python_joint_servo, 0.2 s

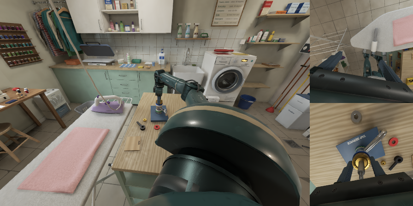R joints 59 72 -50 47 -103 91 129, 408 -677 135, 0 0 -100, -39 92 0, 51. L joints -24 137 37 88 132 -94 25, 436 321 427, 0 0 -100, 0 -100 0, 110. Torso joints 476. Base. Head -58 33. Camera 77 -76 564, 44 -71 -55, -85 -53 0
right.servo_j([1.028, 1.255, -0.880, 0.824, -1.802, 1.581, 2.248])
right.gripper.move(0.051)
left.servo_j([-0.414, 2.388, 0.646, 1.539, 2.301, -1.649, 0.432])
left.gripper.move(0.110)
torso.move(0.476)
base.move(0.000, 0.000, 0.000)
head.move(-1.017, 0.580)

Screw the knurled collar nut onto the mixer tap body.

right.servo_j([1.012, 1.256, -0.863, 0.833, -1.807, 1.581, 2.706])
right.gripper.move(0.041)
